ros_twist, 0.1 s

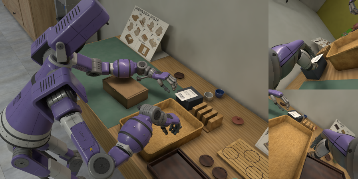R 520 -261 957, 13 4 -99, 96 26 14, 12, tips 15 33 125, 21 60 126, 4 61 125, -12 61 121. L 691 107 895, 48 -52 -71, -48 52 -71, 24, tips 15 -27 124, 21 -66 125, 4 -66 125, -12 -67 122. Base. Camera 69 -1093 1894, 25 76 -60, 96 -28 4

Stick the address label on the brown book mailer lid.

right_twist: {linear: {x: 0.000, y: 0.000, z: 0.000}, angular: {x: 0.00, y: 0.00, z: 0.00}}
right_gripper: {position: 0.012}
right_thumb: {thumb_x: 0.000, thumb_y: 0.000, thumb_z: 0.000}
right_index: {index_x: 0.000, index_y: 0.000, index_z: 0.000}
right_middle: {middle_x: 0.000, middle_y: 0.000, middle_z: 0.000}
right_ring: {ring_x: 0.000, ring_y: 0.000, ring_z: 0.000}
left_twist: {linear: {x: 0.004, y: 0.006, z: -0.008}, angular: {x: 0.00, y: 0.00, z: 0.00}}
left_gripper: {position: 0.024}
left_thumb: {thumb_x: 0.000, thumb_y: 0.000, thumb_z: 0.000}
left_index: {index_x: 0.000, index_y: 0.000, index_z: 0.000}
left_middle: {middle_x: 0.000, middle_y: 0.000, middle_z: 0.000}
left_ring: {ring_x: 0.000, ring_y: 0.000, ring_z: 0.000}
cmd_vel: {linear: {x: 0.000, y: 0.000}, angular: {z: 0.00}}
